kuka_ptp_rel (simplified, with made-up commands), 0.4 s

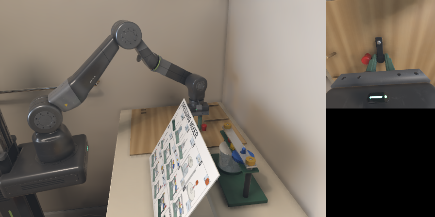R joints -10 60 62 0 58 108, 689 47 30, 0 0 -100, -99 13 0, 23. Torso joints 531. Base. Camera 332 -893 632, 19 88 -44, 97 -23 -5

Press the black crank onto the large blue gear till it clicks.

PTP_REL {A1 1.13, A2 -4.94, A3 -1.06, A4 0.00, A5 6.00, A6 -1.13}
GRIP(9.7)
